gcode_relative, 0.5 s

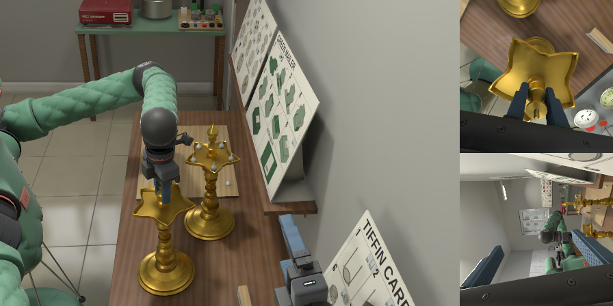R 624 -750 534, 15 99 7, 17 4 -99, 110. L 511 -323 308, 0 0 -100, 22 -98 0, 26. Camera 338 -1176 1087, 31 74 -59, 94 -34 5

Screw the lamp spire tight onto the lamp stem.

T1 G91 G1 X0.2 Y-0.2 Z-0.2
T2 G91 G1 X0.2 Y-0.1 Z-0.4 A-0.1 B0.1 C-57.6 S1.4
